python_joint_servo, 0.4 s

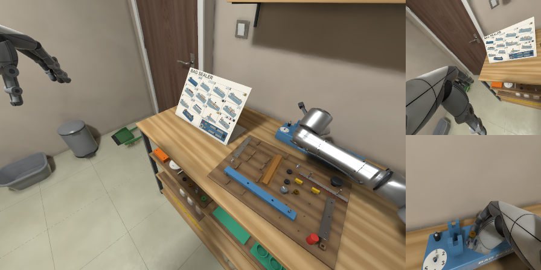R joints 42 55 -44 93 18 -85 129, 760 -453 85, 52 6 -85, 19 -98 4, 9, tips 16 33 134, 17 68 135, 7 48 68, -12 46 60. L joints 52 112 -17 131 102 -75 48, 473 400 414, 0 0 -100, -100 0 0, 104, tips 9 10 133, 25 -112 135, 6 -113 135, -11 -113 131. Torso joints 661. Base. Camera 140 6 569, 76 5 -65, 6 -100 0
right.servo_j([0.728, 0.956, -0.770, 1.626, 0.321, -1.492, 2.251])
right.gripper.move(0.009)
right.move_thumb(0.016, 0.033, 0.134)
right.move_index(0.017, 0.068, 0.135)
right.move_middle(0.007, 0.048, 0.068)
right.move_ring(-0.012, 0.046, 0.060)
left.servo_j([0.910, 1.962, -0.305, 2.285, 1.787, -1.316, 0.839])
left.gripper.move(0.104)
left.move_thumb(0.009, 0.010, 0.133)
left.move_index(0.025, -0.112, 0.135)
left.move_middle(0.006, -0.113, 0.135)
left.move_ring(-0.011, -0.113, 0.131)
torso.move(0.661)
base.move(0.000, 0.000, 0.000)

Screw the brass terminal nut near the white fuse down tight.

right.servo_j([0.683, 1.200, -0.803, 1.605, 0.776, -0.744, 1.541])
right.gripper.move(0.010)
right.move_thumb(0.016, 0.032, 0.134)
right.move_index(0.017, 0.069, 0.135)
right.move_middle(0.007, 0.048, 0.073)
right.move_ring(-0.011, 0.044, 0.066)
left.servo_j([0.909, 1.957, -0.304, 2.284, 1.783, -1.320, 0.840])
